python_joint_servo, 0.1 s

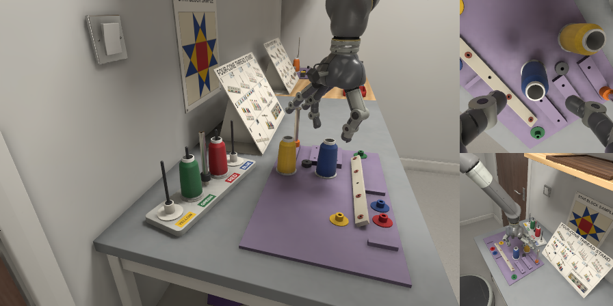R joints 28 29 5 115 -15 39 10, 514 -197 146, 4 -2 -100, 77 -64 4, 71, tips 0 -48 176, 30 125 157, 0 46 178, -30 125 157. Torso joints 833. Base. Camera 511 503 404, 33 -83 -44, -94 -35 -4
arm.servo_j([0.481, 0.504, 0.087, 2.014, -0.259, 0.680, 0.179])
arm.gripper.move(0.071)
arm.move_thumb(0.000, -0.048, 0.176)
arm.move_index(0.030, 0.125, 0.157)
arm.move_middle(0.000, 0.046, 0.178)
arm.move_ring(-0.030, 0.125, 0.157)
torso.move(0.833)
base.move(0.000, 0.000, 0.000)

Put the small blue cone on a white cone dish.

arm.servo_j([0.478, 0.507, 0.084, 2.011, -0.262, 0.683, 0.181])
arm.gripper.move(0.070)
arm.move_thumb(0.000, -0.046, 0.176)
arm.move_middle(0.000, 0.044, 0.178)
arm.move_ring(-0.030, 0.124, 0.157)
